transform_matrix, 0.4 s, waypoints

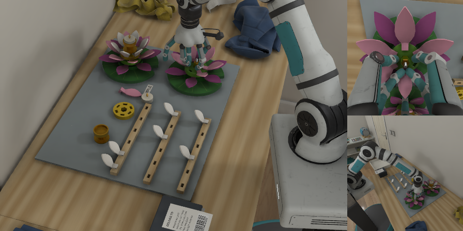R 388 -471 76, -5 2 -100, 92 40 -3, 70, tips 0 -36 147, 35 -12 147, 5 7 146, -49 68 147, -9 -1 147. Base. Camera 429 962 1246, 0 -71 -71, -100 -3 3
matrix: -0.394 0.918 -0.046 0.388 0.918 0.396 0.024 -0.471 0.040 -0.033 -0.999 0.076; gripper: 0.070; thumb: 0.000 -0.036 0.147; index: 0.035 -0.012 0.147; middle: 0.005 0.007 0.146; ring: -0.049 0.068 0.147; little: -0.009 -0.001 0.147
base: 0.000 0.000 0.000

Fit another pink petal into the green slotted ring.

matrix: -0.383 0.923 -0.042 0.388 0.923 0.384 0.021 -0.471 0.036 -0.031 -0.999 0.088; gripper: 0.069; ring: -0.049 0.068 0.146; little: -0.008 -0.005 0.147
